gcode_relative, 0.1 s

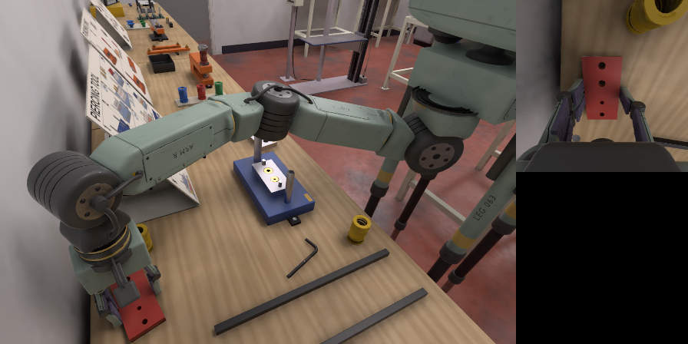R 877 34 21, 1 0 -100, -98 -21 -1, 56. Base. Camera 792 313 477, -33 -69 -64, -91 41 3

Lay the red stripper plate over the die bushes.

G91 G1 X0.0 Y0.0 Z3.1 A0.0 B0.0 C0.0 S43.1
